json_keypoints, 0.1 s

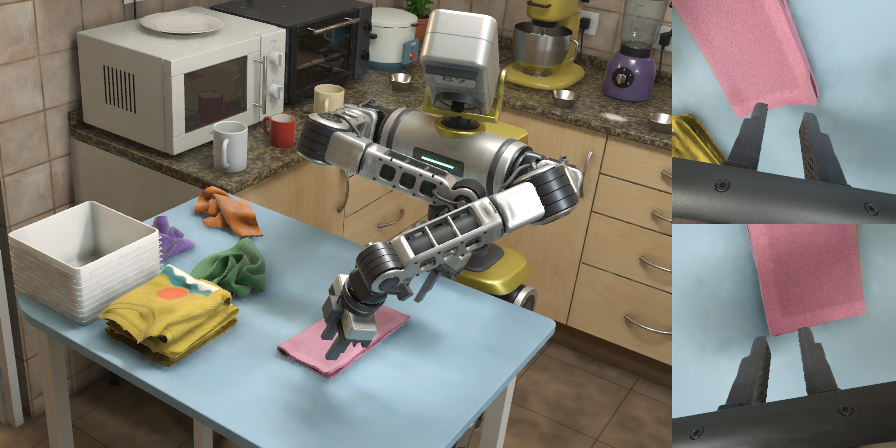R 306 88 74, 21 -29 -93, 3 -95 31, 26. L 539 77 67, -4 -42 -90, 59 72 -36, 30. Base. Camera 1507 774 906, -72 -52 -46, -61 79 6
{"right": {"points": [280.7, 123.4, 185.6, 305.1, 110.1, 66.6, 306.6, 66.3, 80.7]}, "left": {"points": [543.6, 127.7, 175.6, 553.5, 94.6, 58.0, 524.2, 58.8, 76.1]}, "base": [0.0, 0.0, 0.000]}

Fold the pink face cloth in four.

{"right": {"points": [280.2, 100.9, 205.3, 302.5, 96.8, 85.2, 304.2, 52.0, 95.9]}, "left": {"points": [541.1, 113.8, 190.1, 556.6, 91.7, 70.2, 520.9, 55.4, 83.9]}, "base": [0.1, 0.0, 0.000]}
